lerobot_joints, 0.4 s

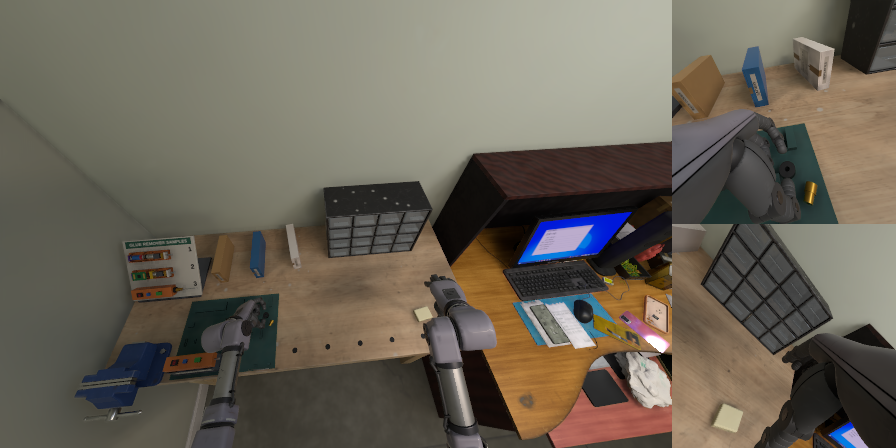R joints -6 6 121 -7 -73 0, 444 -337 1108, 8 -22 -97, 100 -2 9, 96, tips 15 -12 123, 26 105 124, 5 106 125, -16 106 122, -40 102 103. L joints 8 5 72 25 -45 10, 515 244 901, 0 -44 -90, -98 -20 10, 19, tips 15 -23 108, 23 -70 110, 5 -44 74, -11 -40 66, -27 -38 59. Torso joints 698. Base. Camera 235 -7 1804, 61 -6 -79, -9 -100 0
{"right_j1.pos": -6.2, "right_j2.pos": 6.0, "right_j3.pos": 120.9, "right_j4.pos": -7.3, "right_j5.pos": -72.8, "right_j6.pos": 0.1, "right_grip.pos": 100, "right_thumb_x.pos": 15.1, "right_thumb_y.pos": -12.1, "right_thumb_z.pos": 123.0, "right_index_x.pos": 25.9, "right_index_y.pos": 105.4, "right_index_z.pos": 124.4, "right_middle_x.pos": 5.0, "right_middle_y.pos": 106.3, "right_middle_z.pos": 125.3, "right_ring_x.pos": -16.1, "right_ring_y.pos": 106.2, "right_ring_z.pos": 121.7, "right_little_x.pos": -39.7, "right_little_y.pos": 102.0, "right_little_z.pos": 103.2, "left_j1.pos": 7.9, "left_j2.pos": 5.0, "left_j3.pos": 72.1, "left_j4.pos": 25.2, "left_j5.pos": -45.2, "left_j6.pos": 9.9, "left_grip.pos": 20, "left_thumb_x.pos": 15.2, "left_thumb_y.pos": -22.8, "left_thumb_z.pos": 108.4, "left_index_x.pos": 23.0, "left_index_y.pos": -70.1, "left_index_z.pos": 109.6, "left_middle_x.pos": 5.0, "left_middle_y.pos": -43.6, "left_middle_z.pos": 74.3, "left_ring_x.pos": -11.3, "left_ring_y.pos": -40.4, "left_ring_z.pos": 66.1, "left_little_x.pos": -27.1, "left_little_y.pos": -37.8, "left_little_z.pos": 59.0, "t1.pos": 697.5, "forward.pos": 0.0, "left.pos": 0.0, "turn_left.pos": 0.0}

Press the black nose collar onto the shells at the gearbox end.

{"right_j1.pos": -6.2, "right_j2.pos": 6.1, "right_j3.pos": 120.9, "right_j4.pos": -7.3, "right_j5.pos": -72.8, "right_j6.pos": 0.1, "right_grip.pos": 100, "right_thumb_x.pos": 15.0, "right_thumb_y.pos": -12.0, "right_thumb_z.pos": 123.1, "right_index_x.pos": 25.9, "right_index_y.pos": 105.4, "right_index_z.pos": 124.4, "right_middle_x.pos": 5.0, "right_middle_y.pos": 106.3, "right_middle_z.pos": 125.3, "right_ring_x.pos": -16.1, "right_ring_y.pos": 106.2, "right_ring_z.pos": 121.8, "right_little_x.pos": -39.7, "right_little_y.pos": 102.0, "right_little_z.pos": 103.2, "left_j1.pos": 9.5, "left_j2.pos": 4.8, "left_j3.pos": 68.2, "left_j4.pos": 26.0, "left_j5.pos": -43.1, "left_j6.pos": 8.4, "left_grip.pos": 20, "left_thumb_x.pos": 15.6, "left_thumb_y.pos": -23.2, "left_thumb_z.pos": 107.9, "left_index_x.pos": 23.1, "left_index_y.pos": -70.5, "left_index_z.pos": 109.5, "left_middle_x.pos": 5.0, "left_middle_y.pos": -43.6, "left_middle_z.pos": 74.4, "left_ring_x.pos": -11.5, "left_ring_y.pos": -40.4, "left_ring_z.pos": 65.5, "left_little_x.pos": -27.2, "left_little_y.pos": -38.0, "left_little_z.pos": 59.5, "t1.pos": 697.5, "forward.pos": 0.0, "left.pos": -0.1, "turn_left.pos": 0.0}
